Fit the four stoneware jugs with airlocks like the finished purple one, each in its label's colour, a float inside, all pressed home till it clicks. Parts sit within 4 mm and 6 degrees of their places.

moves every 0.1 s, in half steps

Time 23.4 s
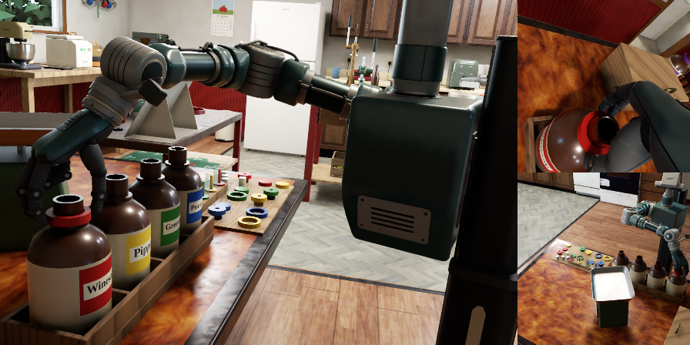C514 R440558410501600500421500438060t515509625i524585625m506584625r490542558l478541554e503511495

Rr500498506l500499503
Rr500500504l500500503
Rr500501503
Rr500500502l500500502
Rr500500502
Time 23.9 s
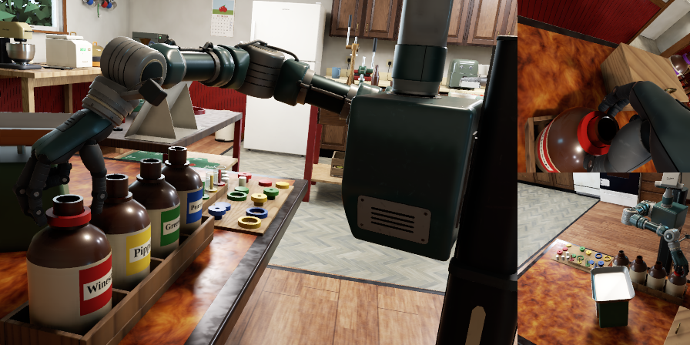C514 R440558410501600500421500438060t515509625i524585625m506584625r490540565l478540558e503511495

Rr500500502
Rl501499501
R503500501
hold
Rl500500501
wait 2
R502470499
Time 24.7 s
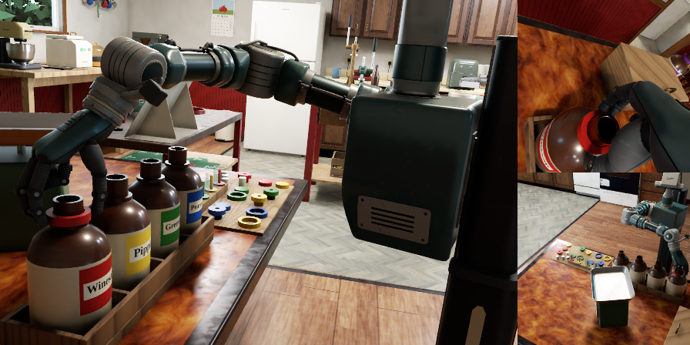C514 R440558410501600500421500438060t515509625i524585625m506584625r490540566l479539560e503511495

R502442506t501505500i500497500m500498500r500500499l500500499e507470497
R509420529502502499500t500501500i500498500r500499500l501500500
R518422557503508501500t500502500r500499500
R525436589501516502500t500506500i500496500m500496500r500500498l500500499
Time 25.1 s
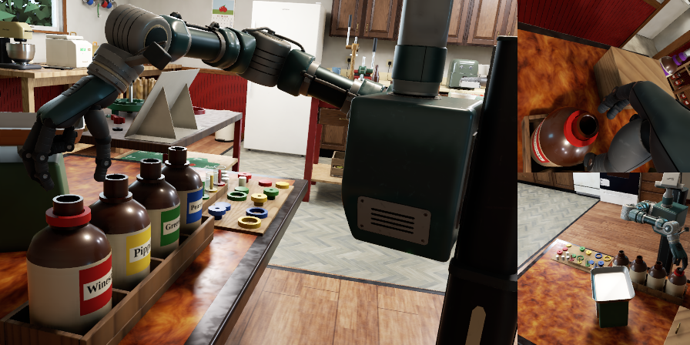C514 R441545415500600501420501440056t515511625i524583625m506582625r490540566l479539559e506504499

R530460606500524500500t500501500i500499500m500499500r500501500l500499500e547466585
R532478616500528500500
R534486616502530499500r500500501l500500501
R534494616502530499500
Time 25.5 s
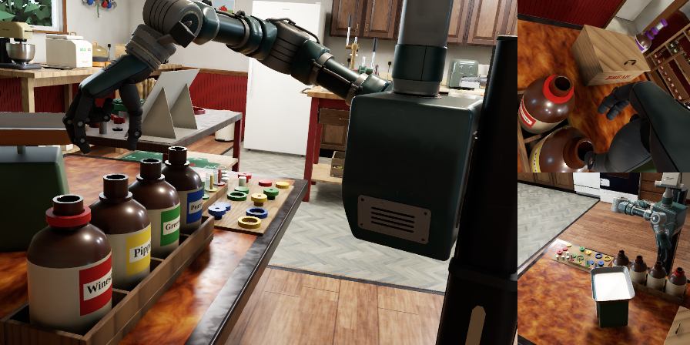C514 R447539438500600500410500456053t515513625i524582625m506581625r490540566l479539560e516498517

R532498616502528499500t500499500e562494579
R532504616500528500500e567496575
R534504616500528500500
R533508614502530499500
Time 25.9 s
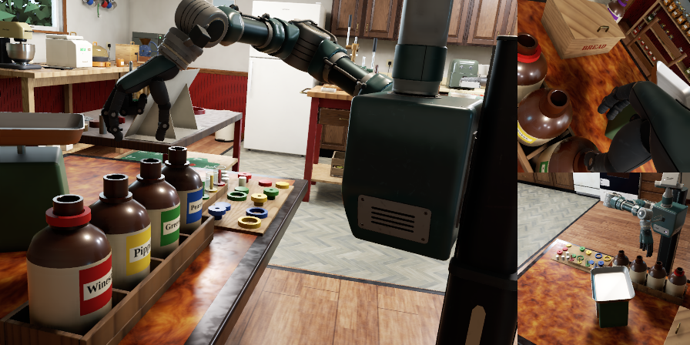C514 R453539462500600500403500475054t515512625i524582625m506581625r490540566l479539560e530498533

R531508615502530499500
R530512613502528499500e572510554
R533512614502528499500e572512549
R532512612502528499500e573514545
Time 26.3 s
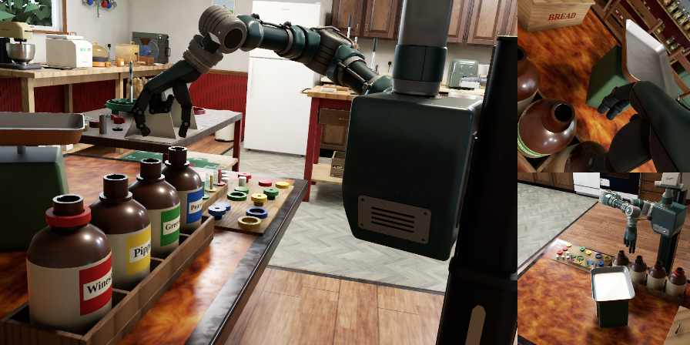C514 R460541486500600500400500495054t515512625i524582625m506581625r490540566l479539560e544500544

R530516613502530499500e571518541
R530518613502530499500
R531518615502528499500
R532520612500528500500
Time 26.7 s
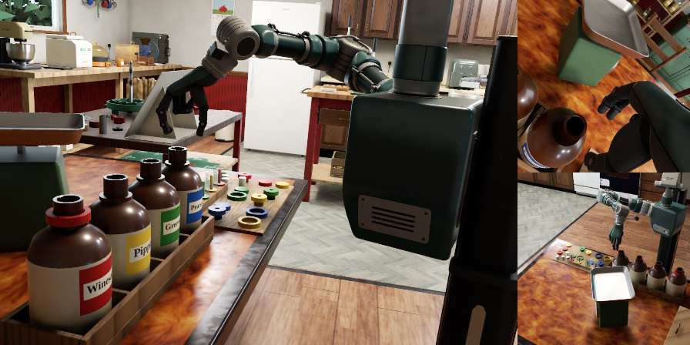C514 R466545510500600500401500515054t515512625i524582625m506581625r490540566l479539560e558504552

R530520613500528500500e565526524
R530522613502530499500e561522520
R530522613502530499500e557520515
R531526610502530499500
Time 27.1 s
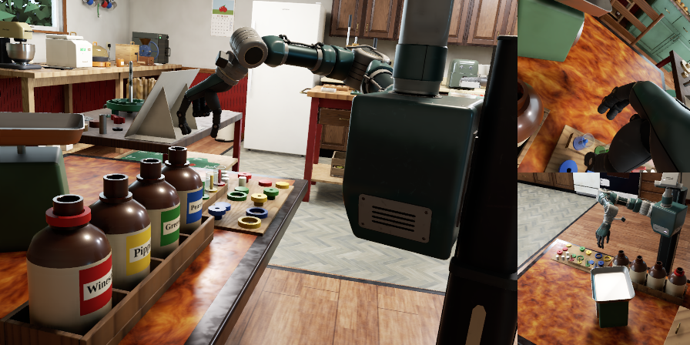C514 R472549533500600500406500535054t515512625i524582625m506581625r490540566l479539560e571509557

R529524611500528500500
R529526611502528499500
R529528611502528499500
R531530610503528501500e534518504
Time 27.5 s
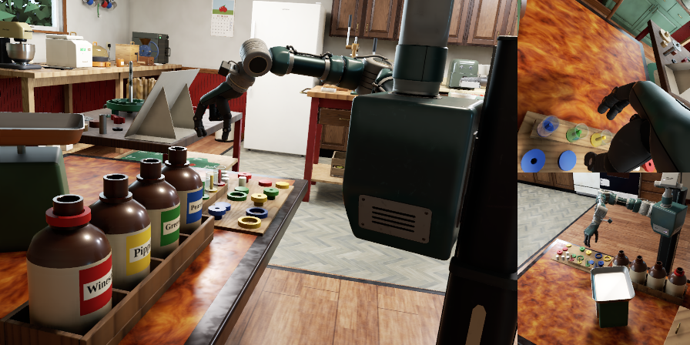C514 R477555557501600500415500553054t515512625i524582625m506581625r490540566l479539560e580515559

R531532610501530502500
R531532610501530502500
R531536608502528499500
R529538609502528499500
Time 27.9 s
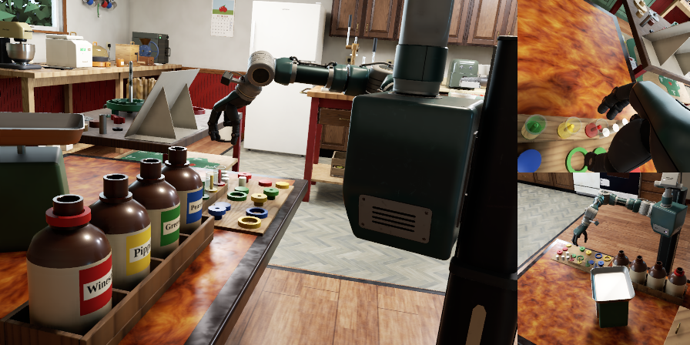C514 R483562580500600500428500569054t515512625i524582625m506581625r490540566l479539560e585518560

R528540607502530499500e503512501
R530542606500530500500e496512501
R529542604503528501500e488512502
R529546604503528501500e482516503
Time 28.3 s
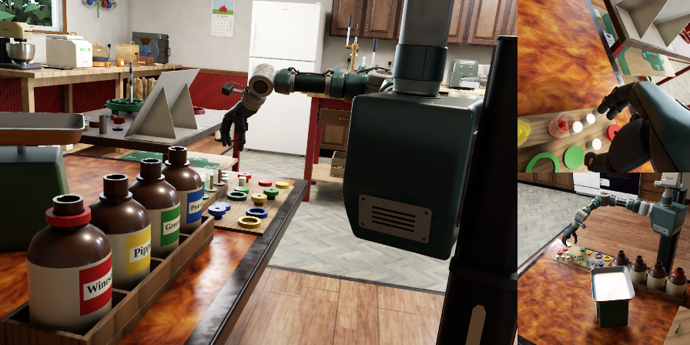C514 R489571602500600500443500582054t515512625i524582625m506581625r490540566l479539560e584521560

R529550603502530499500
R528556601500530500500
R526558595500528500500
R521550578503520501500
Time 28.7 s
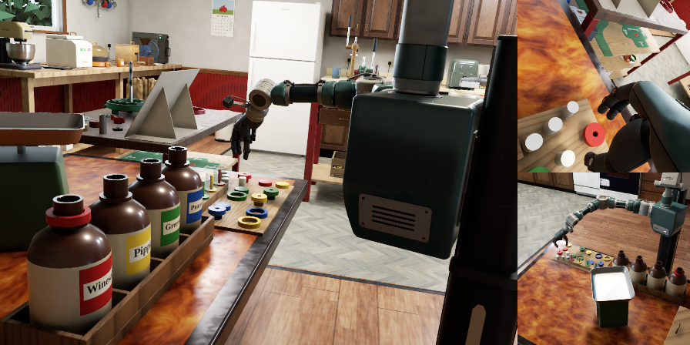C514 R495582624500600499461501592054t515512625i524582625m506581625r490540566l479539560e577525560

R514540554503514501500
R508522527
R503506507
hold
